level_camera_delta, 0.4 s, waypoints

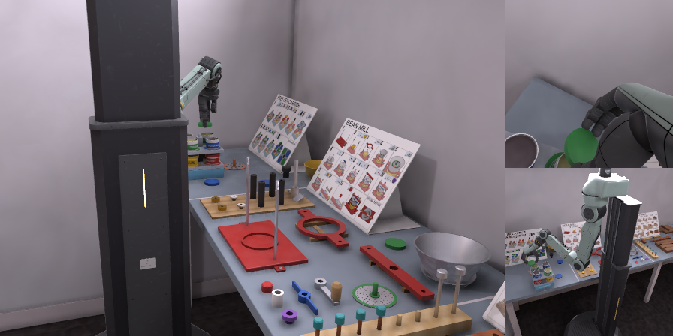R -187 398 1963, 0 100 2, -9 -2 100, 52, tips 20 19 149, 31 90 150, 8 90 150, -14 50 72. Base. Camera 600, 1 29 96, 100 -2 0

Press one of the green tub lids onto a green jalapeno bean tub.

R510497483498499500485t501507499i500497500m500497499r500499501
